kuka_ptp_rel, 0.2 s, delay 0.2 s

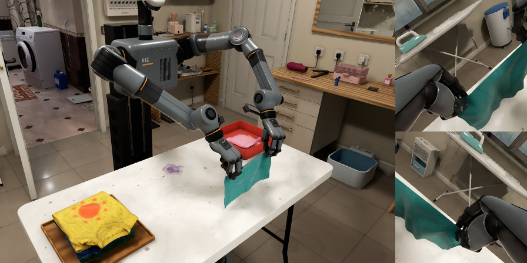R joints 93 55 -114 97 52 -36 88, 677 -132 152, 0 6 -100, 100 4 0, 0, tips 18 44 121, 25 60 124, 6 58 124, -14 43 56. L joints 102 45 -133 73 -31 11 174, 694 91 156, -1 -15 -99, -95 30 -4, 0, tips 17 -43 122, 24 -58 125, 6 -56 123, -14 -43 57. Torso joints 639. Base. Camera 1188 -869 735, -61 67 -43, 73 69 4

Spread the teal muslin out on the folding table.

R: PTP_REL {A1 -0.97, A2 0.35, A3 -0.59, A4 1.11, A5 -3.22, A6 0.09, A7 2.72}
L: PTP_REL {A1 0.69, A2 -0.59, A3 -2.89, A4 2.87, A5 7.69, A6 -3.59, A7 -6.35}
